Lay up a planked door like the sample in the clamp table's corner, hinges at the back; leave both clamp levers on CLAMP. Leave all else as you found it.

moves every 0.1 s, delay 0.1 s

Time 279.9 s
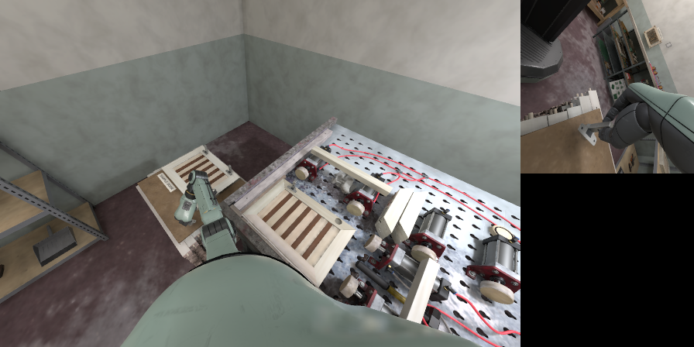C550 R403708350461591509477500403000t519543648i521571650m509553577r486551568e466641300 E485550

R522478498500512500500
R526479497500514500500
R527479498499515500500
R529477498499516501500
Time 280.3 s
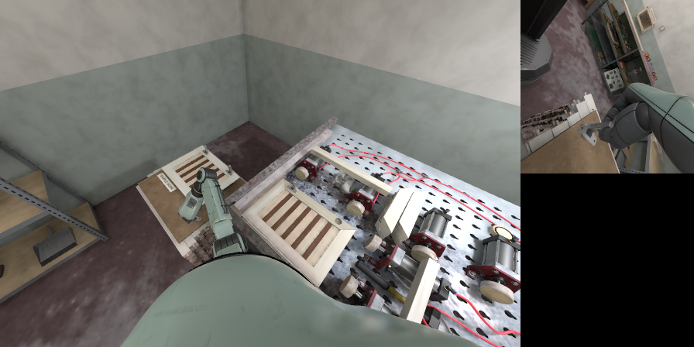C550 R414698350463591517458500409000t519543648i521571650m509553577r486551568e475650290 E485550

R533475498500518501500
R536473498500520500500
R540469498499522500500
R544466498499524500500
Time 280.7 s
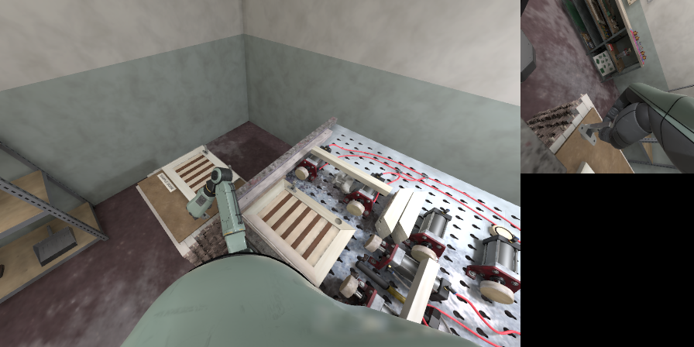C550 R430686349470591528433500426000t519543648i521571650m509553577r486551568e485657279 E485550

R547471498500526500500
R549478497500528499500
R549487498499528499500
R549495499500528500500
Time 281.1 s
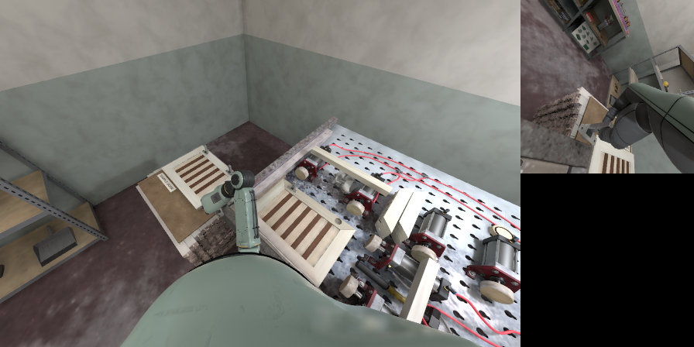C550 R452675348483591537409500459000t519543648i521571650m509553577r486551568e493661268 E485550

R550500499500528500500
R549500498500528499500
R549500499500528499500
R549501499500528499500
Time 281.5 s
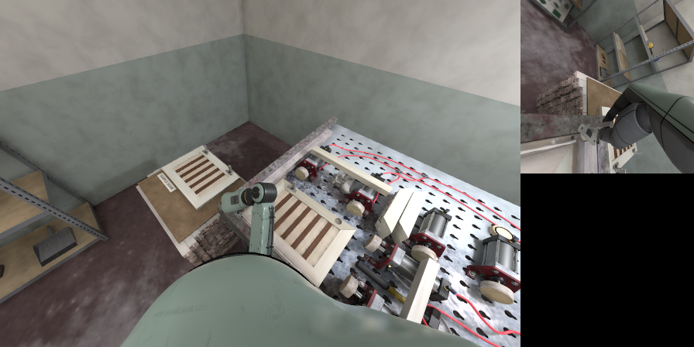C550 R474675347499591541400499501000t519543648i521571650m509553577r486551568e496663255 E485550

R550502499500529499500
R550503500500529499500
R550503500500528499500
R550503500500528499500
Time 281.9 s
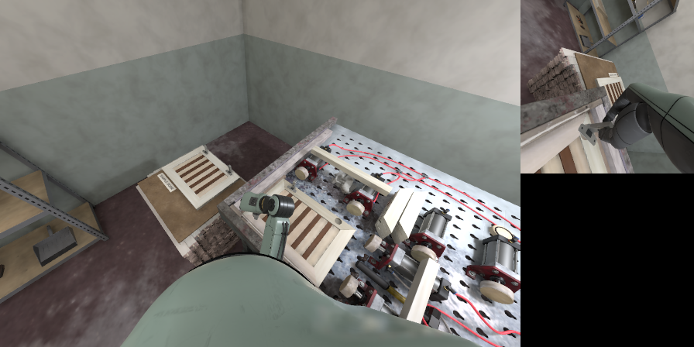C550 R497676347516592537409499542000t519543648i521571650m509553577r486551568e495664246 E485550

R550504501500529499500
R550504501500529498500
R551504501500528498500
R551504500500528499500
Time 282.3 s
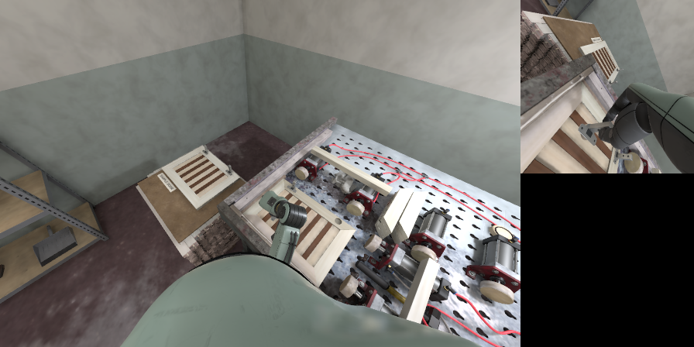C550 R520678346530592526435500576000t519543648i521571650m509553577r486551568e494664242 E485550

R551504500500529499500
R551504501500529498500
R551504502500528498500
R552504502500528499500
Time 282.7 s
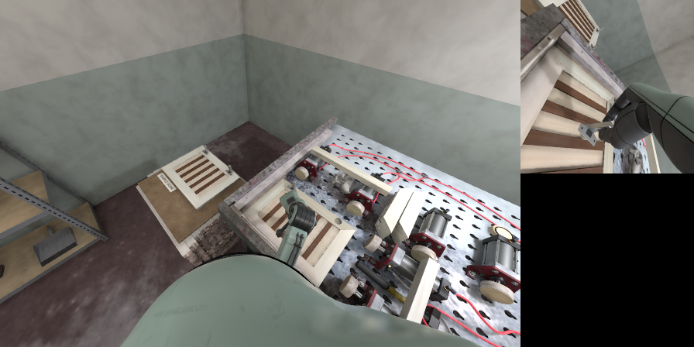C550 R540679345538592513468500595000t519543648i521571650m509553577r486551568e495664243 E485550

R552503501500528499500t502509497i501492498m500501499r500501500
R552503501500528498500
R552504502500528498500
R552504502500528499500
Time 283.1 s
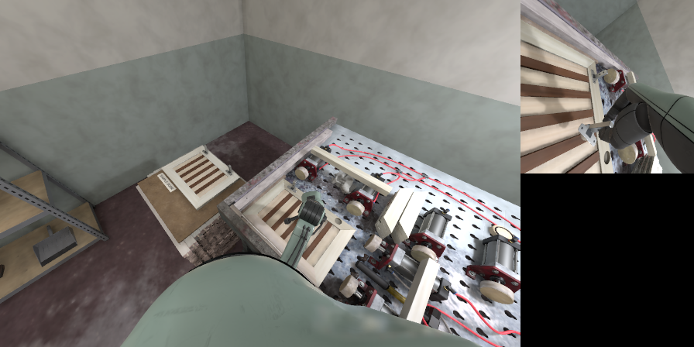C550 R565681345539592494516500599000t520544648i521571650m509554576r486552568e501663252 E485550

R552503502500528499500
R553503501500528499500
R551503501500527499500
R547502501499525498500
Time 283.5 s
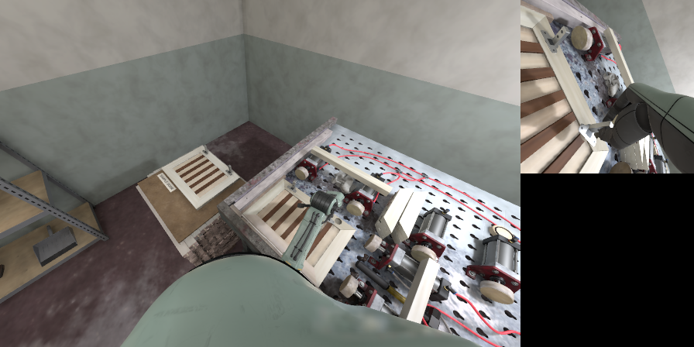C550 R588683344533592478555500584000t520544648i521571650m509554576r486552568e510660264 E485550

R536502501499519498500
R523501501500512499500
R511500500500506499500
R503500500
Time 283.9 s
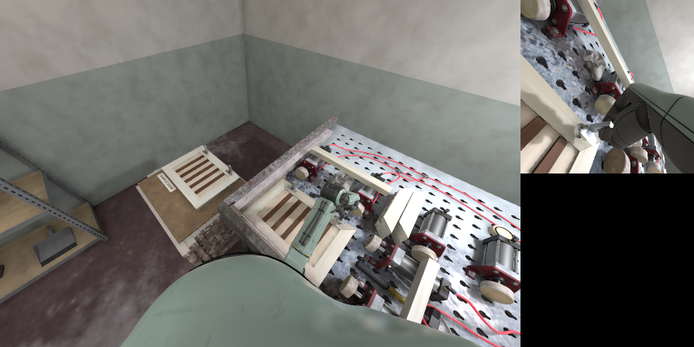C550 R599683344528592471571501571000t520544648i521571650m509554576r486552568e516657271 E485550

hold
hold
hold
R500500500500500499500
R500501499501500499500
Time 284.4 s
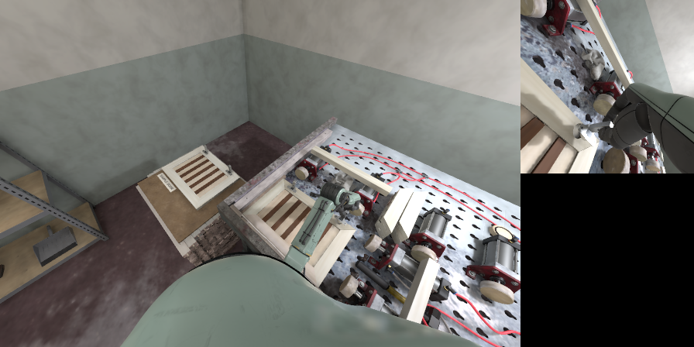C550 R599683344529591471571500571000t520544648i521571650m509554576r486552568e515658271 E485550

R499503499502500498500
R498504499503500497500
R497505499504499497500
R498504499504499497500
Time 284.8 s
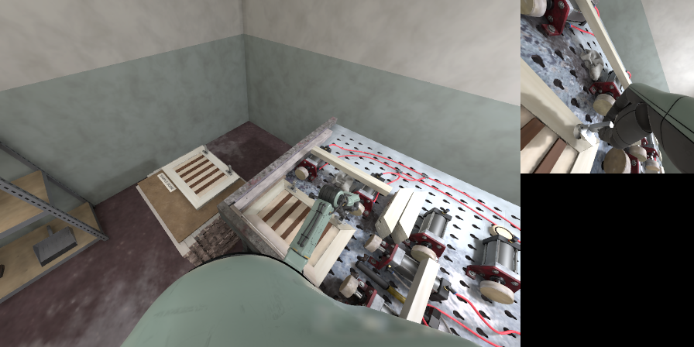C550 R598685344532591474571495570000t520544648i521571650m509554576r486552568e513659267 E485550

R498505498504500496500
R498505499504500496500
R498505499503499497500
R498504499502499498500
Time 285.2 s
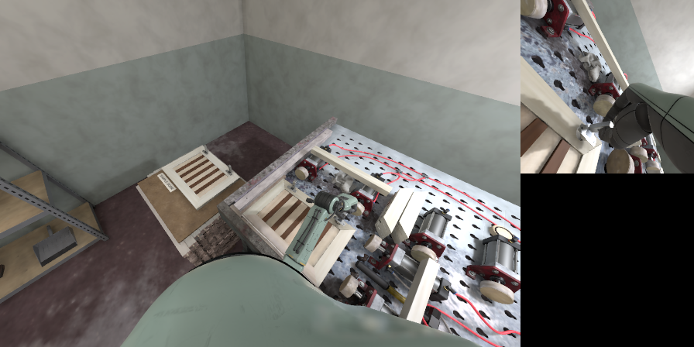C550 R598687343537591480570487571000t520544648i521571650m509554576r486552568e509661263 E485550

R499504499502500498500
R499504500501500499500
R499503499i501490497
R498501498
